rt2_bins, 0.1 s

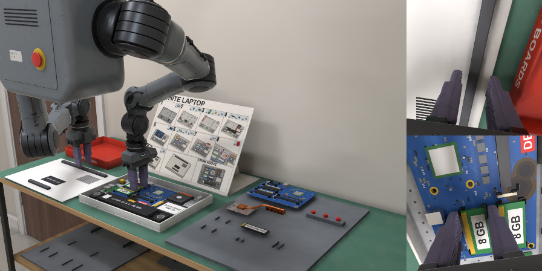R 328 117 33, 0 0 -100, -100 -4 0, 34. L 345 433 43, 0 0 -100, 100 1 0, 31. Base. Camera -691 -1025 671, 73 62 -30, 64 -77 -2

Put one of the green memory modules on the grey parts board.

0 128 128 128 128 128 128 255 128 128 128 128 128 128 170 128 128 128
